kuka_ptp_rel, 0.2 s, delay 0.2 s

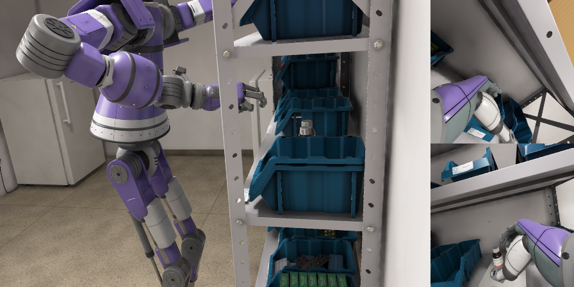R joints 37 89 -70 141 -47 -33 163, 357 -174 175, 41 71 -58, 91 -23 35, 56, tips 15 11 124, 24 82 125, 6 83 125, -10 40 66. L joints 111 42 -64 136 50 -62 155, 365 -66 542, 16 -98 -13, -98 -17 5, 96, tips 15 12 123, 21 -106 124, 4 -106 125, -13 -107 122. Torso joints 529. Camera 536 -1170 408, -26 91 -31, 97 24 -9

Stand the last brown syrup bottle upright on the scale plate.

END
